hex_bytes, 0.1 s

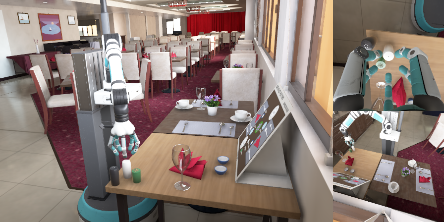R -211 526 1095, 0 100 0, 90 0 44, 57, tips 0 -37 147, 35 -11 146, 21 30 147, -21 29 147, -35 -12 146. Base. Camera 659, -1 30 95, 100 4 0

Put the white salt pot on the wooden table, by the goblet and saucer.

806804841800800800A2B800800800800800800800800800800800800800800800800800800
